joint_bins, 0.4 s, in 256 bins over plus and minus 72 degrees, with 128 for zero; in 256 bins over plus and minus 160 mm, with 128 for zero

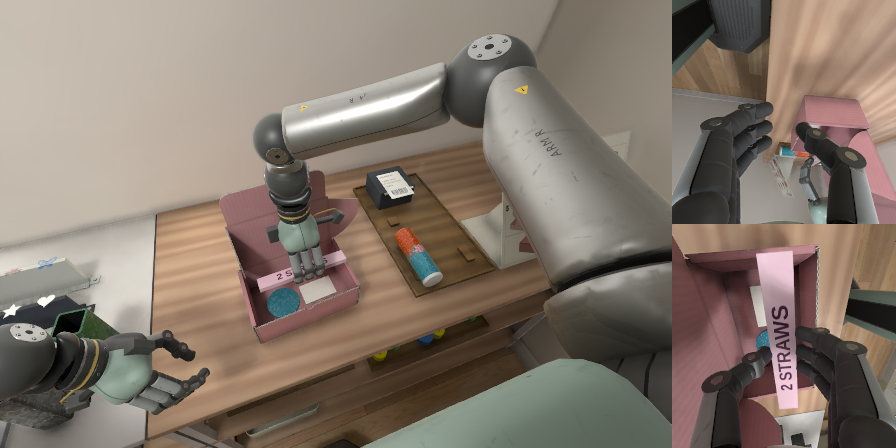R joints 101 19 -114 93 -72 17 -20, 506 -88 1013, -14 -1 -99, -99 -5 14, 25, tips 0 -22 145, 23 21 147, 0 21 147, -23 21 147. L joints 86 71 -101 137 -52 -1 -22, 365 154 1028, 5 -50 -86, 100 10 0, 26, tips 0 23 145, 23 -21 147, 0 -21 146, -23 -21 147. Torso joints 849. Base. Head -20 48. Camera 130 -24 1573, 63 -23 -75, -34 -94 0

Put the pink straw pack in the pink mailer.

115 121 123 119 136 120 126 21 128 128 128 128 128 128 128 128 128 128 128 128 128 128 128 128 128 128 128 52 128 128 128 128 128 128 128 128 128 128 128 128 128 128 128 128 128 128
